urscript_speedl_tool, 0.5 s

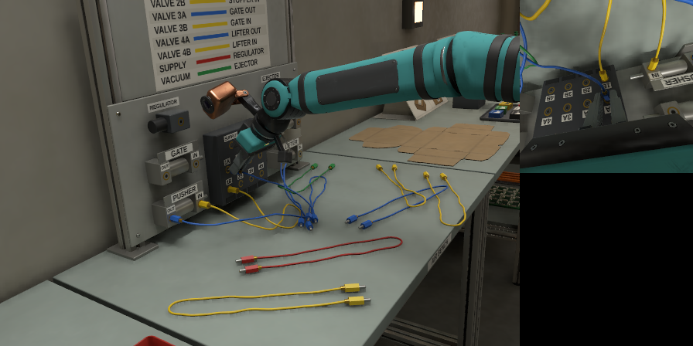R -77 347 1110, -53 75 39, -59 0 -81, 14. Camera 472, -2 31 95, 100 7 0

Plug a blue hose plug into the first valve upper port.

speedl(in_tool([-0.021, 0.000, 0.017, 0.00, 0.00, 0.00]), a=5)
rq_move(255)
